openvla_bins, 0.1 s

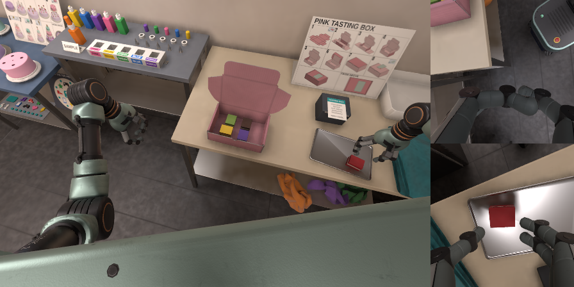R 566 42 725, 0 49 87, -84 -48 27, 49, tips 0 -33 146, 12 32 146, -12 33 146. L -257 -42 719, 34 38 86, -41 88 -23, 5, tips 0 30 138, 12 22 98, -12 -6 141. Base. Camera 747, 0 -49 -87

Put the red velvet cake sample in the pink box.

127 133 137 130 129 130 124 128 126 128 128 131 128 128 131 128 128 128 128 128 128 128 9 128 128 128 128 128 128 128 128 128 128 128 128
